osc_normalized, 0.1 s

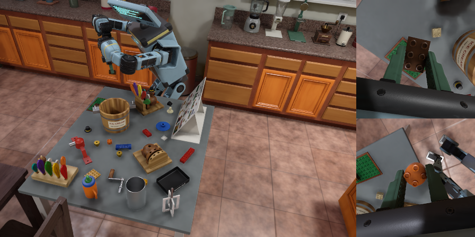R 363 -115 283, 0 0 -100, -78 -62 0, 31. L 401 105 261, -12 11 -99, 16 98 9, 31. Base. Camera 793 1772 1202, -39 -67 -63, -89 45 7

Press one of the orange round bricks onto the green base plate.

[0.000, 0.000, 0.000, 0.000, 0.000, 0.000, 0.99, 0.000, 0.000, 0.000, 0.000, 0.000, 0.000, 0.99, 0.063, -0.014, 0.008]
